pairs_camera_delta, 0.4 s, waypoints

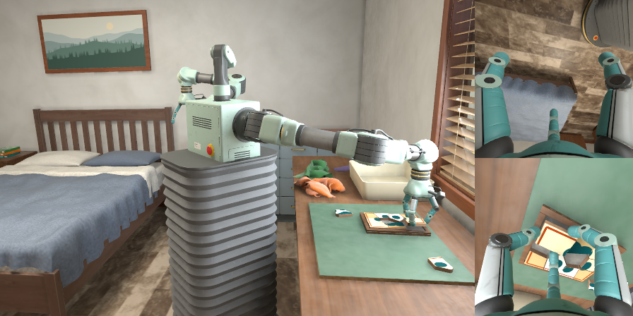R 626 214 1279, 3 97 23, -98 -2 21, 50, tips 0 -33 146, 29 17 146, -28 16 147. L -266 -203 1983, 3 97 23, 56 18 -81, 142, tips 0 82 147, 71 -41 147, -71 -41 147. Base. Camera 584, -3 -97 -23

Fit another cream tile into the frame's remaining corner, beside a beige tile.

R: position x=+0 y=+10 z=+3 rotation rx=+0.5 ry=-0.1 rz=+0.2 grip=-14 thumb thumb_x=+0 thumb_y=+5 thumb_z=-1 index index_x=-8 index_y=-2 index_z=-2 middle middle_x=+8 middle_y=-4 middle_z=-2 | L: position x=+0 y=+0 z=+0 | base forward=+0 left=+0 turn_left=+0.0
